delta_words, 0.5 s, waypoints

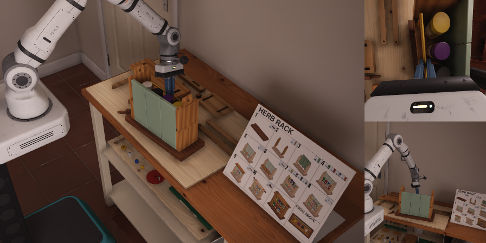R -47 1117 1489, 1 93 -38, -69 -26 -67, 7. Base. Camera 1310, 0 65 76, 100 0 0

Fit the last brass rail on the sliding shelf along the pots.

R down 16 away 1 close 7 B500500500
